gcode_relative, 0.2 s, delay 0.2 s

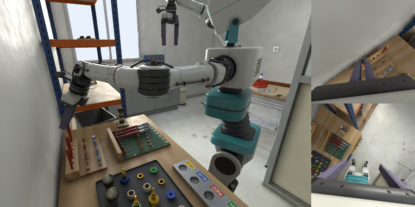R 440 -27 1338, 0 0 -100, 0 -100 0, 128. L 518 654 1016, 39 31 -87, 63 -78 0, 12. Base. Camera -148 869 1316, 59 -73 -34, -78 -62 -2

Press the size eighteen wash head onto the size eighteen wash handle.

T2 G91 G1 X1.0 Y0.0 Z-5.1 A0.0 B0.0 C0.0 S0.0
